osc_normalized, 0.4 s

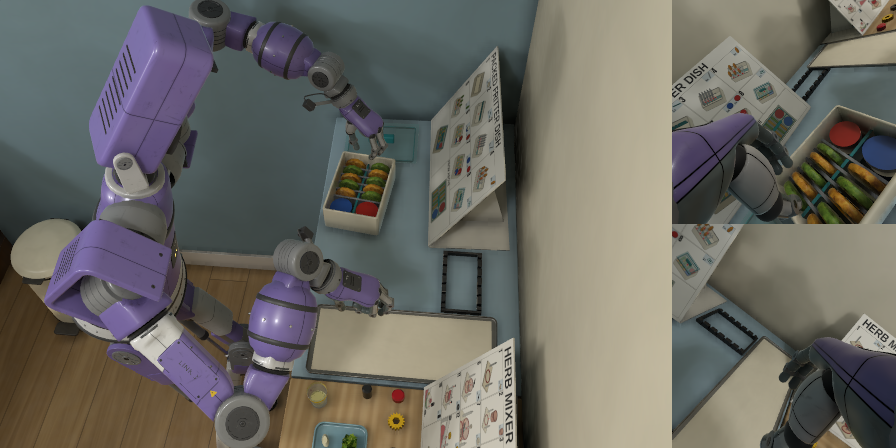R 435 -101 183, -1 0 -100, 100 -1 -1, 63, tips 15 8 125, 23 86 125, 6 85 126, -10 40 66. L 426 363 133, 0 0 -100, -87 50 0, 32, tips 15 -23 125, 24 -70 125, 6 -70 125, -10 -40 66. Base. Camera 512 -770 1395, -9 58 -81, 100 5 -8

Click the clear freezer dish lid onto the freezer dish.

[0.000, 0.000, 0.000, 0.000, 0.000, 0.000, -0.31, 0.000, 0.000, 0.000, 0.000, 0.000, 0.000, 0.000, 0.000, 0.000, 0.000, 0.000, 0.000, 0.053, 0.216, -0.070, -0.009, 0.000, 0.770, 0.39, 0.000, 0.000, 0.000, 0.000, 0.000, 0.000, 0.000, 0.000, 0.000, 0.000, 0.000, 0.004, 0.000, 0.000, 0.000]
